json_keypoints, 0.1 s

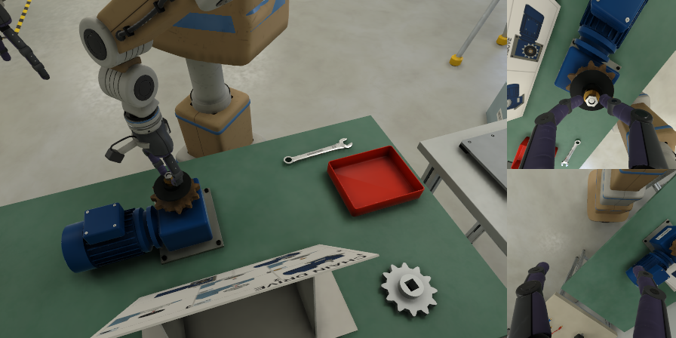R 363 -191 339, 0 0 -100, 0 100 0, 126, tips 0 -74 146, 0 74 147. L 360 184 185, 0 0 -100, -17 -99 0, 24, tips 0 20 146, 0 -20 147. Base. Camera 604 595 718, -51 -38 -77, -54 84 -6
{"right": {"points": [362.7, -191.1, 459.4, 362.5, -264.1, 339.4, 362.5, -118.0, 339.4], "thumb": [0.0, -74.4, 146.1], "index": [0.0, 73.7, 146.7]}, "left": {"points": [360.6, 183.6, 305.2, 356.7, 162.1, 185.2, 364.1, 205.2, 185.2], "thumb": [0.0, 20.2, 145.6], "index": [0.0, -20.3, 146.9]}, "base": [0.0, 0.0, 0.000]}

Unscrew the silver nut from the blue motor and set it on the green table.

{"right": {"points": [362.5, -191.1, 459.2, 362.4, -264.1, 339.2, 362.5, -118.0, 339.2], "index": [0.0, 73.6, 146.8]}, "left": {"points": [360.8, 183.7, 305.6, 350.2, 170.5, 185.6, 371.1, 197.2, 185.6], "thumb": [0.0, 16.2, 146.5], "index": [0.0, -14.3, 146.9]}, "base": [0.1, 0.1, 0.000]}
